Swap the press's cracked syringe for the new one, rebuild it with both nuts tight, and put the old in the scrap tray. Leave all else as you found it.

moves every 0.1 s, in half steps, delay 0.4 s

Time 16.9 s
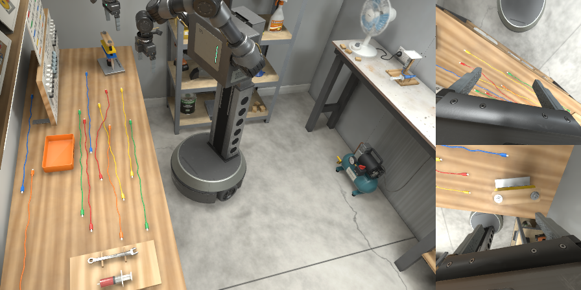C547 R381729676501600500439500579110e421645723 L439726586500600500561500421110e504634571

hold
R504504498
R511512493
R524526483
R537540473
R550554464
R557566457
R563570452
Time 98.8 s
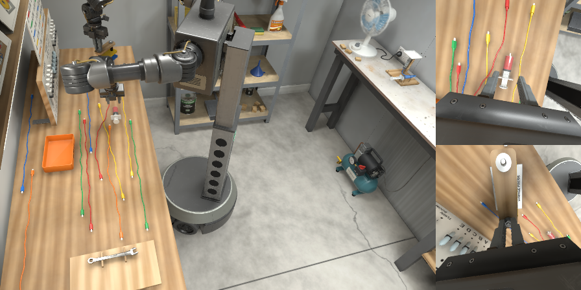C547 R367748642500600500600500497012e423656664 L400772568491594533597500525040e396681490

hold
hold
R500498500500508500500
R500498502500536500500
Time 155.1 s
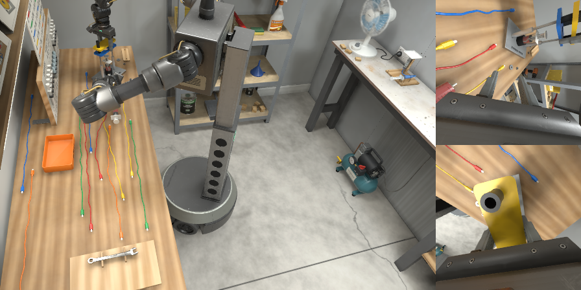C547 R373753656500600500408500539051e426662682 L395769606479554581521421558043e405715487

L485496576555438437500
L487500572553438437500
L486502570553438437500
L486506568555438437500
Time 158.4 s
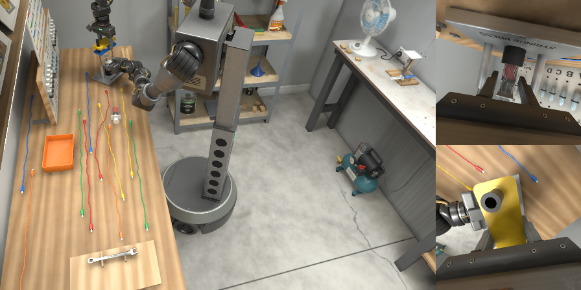C547 R373752656500600500408500538051e426662682 L370779655419534548449500414035e440755559

L502498500500500500492
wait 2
L500490500
L500478500
L500466498
L502462498
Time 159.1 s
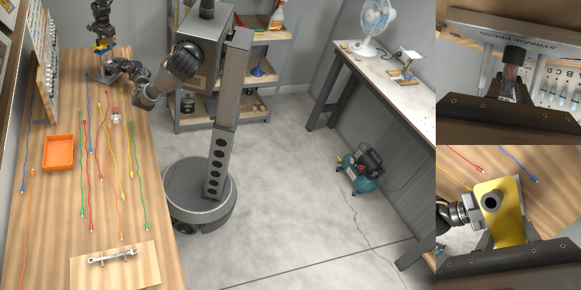C547 R373752656500600500408500538051e426662682 L370779655419534548449500414027e440755559

L513470490
L528480481
L554492467
L571496455498502502500e513524458
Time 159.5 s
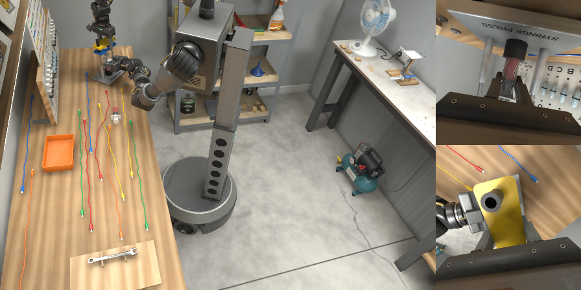C547 R373752656500600500408500538051e426662682 L370774655419534548449500414027e438755558

L574498449490514513500e501522437
L562494448477528527500e478512416
L537492453463544543500e447492396
L515490458454558554500e417466381
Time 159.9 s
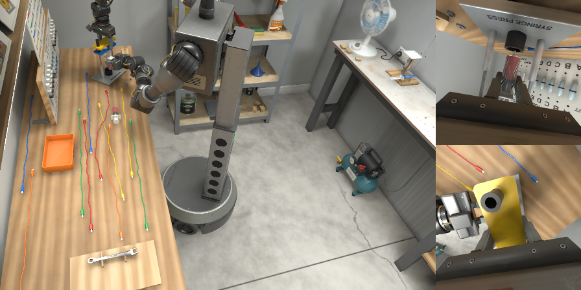C547 R373752656500600500408500538051e426662682 L376771652419535548449500414027e440757554

L505492461447566561500e403442377
L503494461445566563500e402424389
L503496459445566563500
L501500460445566563500
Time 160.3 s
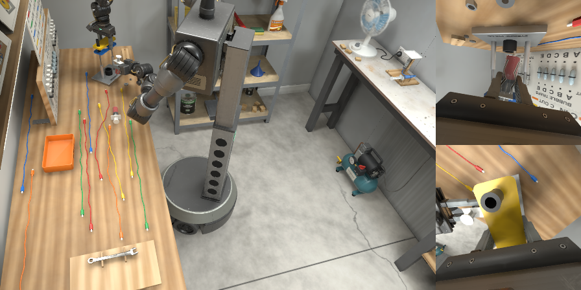C547 R373752656500600500408500538051e426662682 L389769641425528560434472431027e431757532

L495504460445566563500
L487510459443566565500e424380453
L481516462443566561500
L476520465441566562500
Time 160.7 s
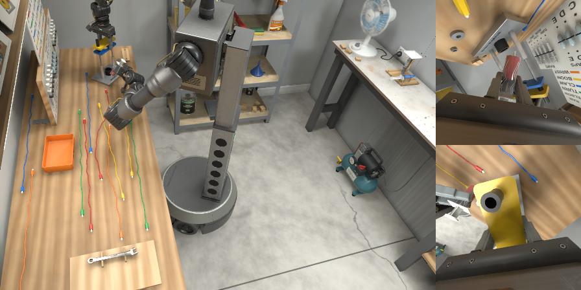C547 R373752656500600500408500538051e426662682 L390768633446527579437425483027e413741512

L470524465441568560500
L466528468440568558500
L460530469438568554500e459386561
L458532469436568550500e467388578
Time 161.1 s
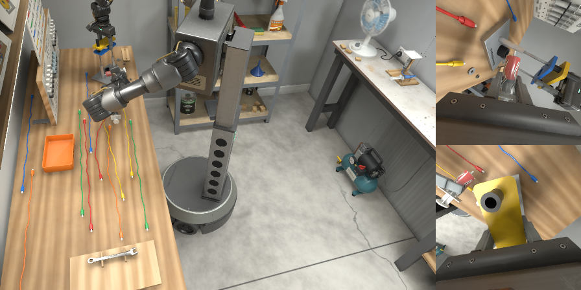C547 R373752656500600500408500538051e426662682 L387771625469542585480409537027e400717505

L454532469433568546500e478396601
L454534467433568542500e490408618
L452532468432566534500e504430631
L452528468433560526500e514462629
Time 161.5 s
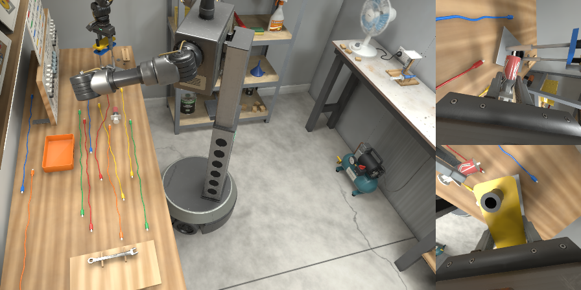C547 R373752656500600500408500538051e426662682 L380777618487568573539436567027e392696515

L463518474448544518500e516488599
L476512483465528512500e514504565
L487504492483514506500e508504535
Le502506516
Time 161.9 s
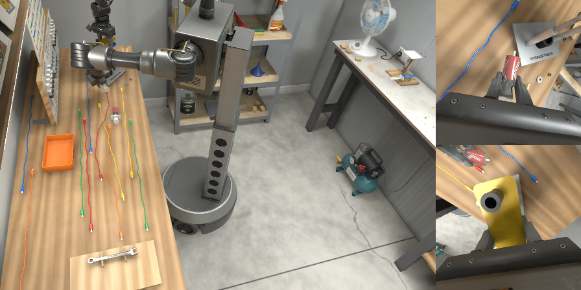C547 R373752656500600500408500538051e426662682 L371784611493592539581483556027e391682539

hold
L502500500
hold
hold
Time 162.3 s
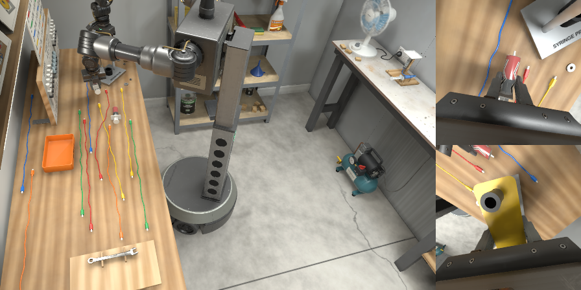C547 R373752656500600500408500538051e426662682 L366786608491598519591500542027e393682548

L500510500
L500520500
L502530500
L502534500
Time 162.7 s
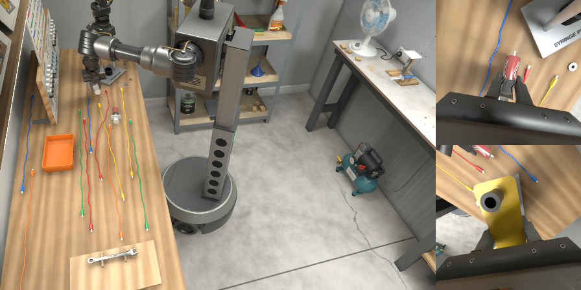C547 R373752656500600500408500538051e426662682 L366786608491598519591500542027e393682548

L500528500
L500518500500500500513
L500508500
L502502500
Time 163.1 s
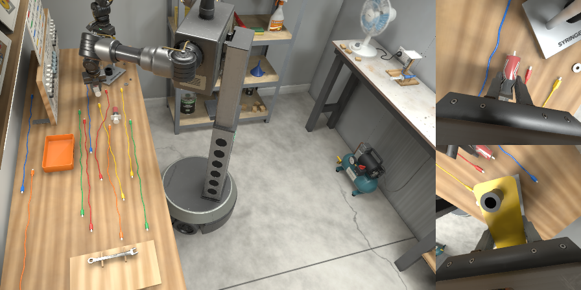C547 R373752656500600500408500538051e426662682 L366792608491598519591500542027e394687549

hold
hold
hold
L502488498
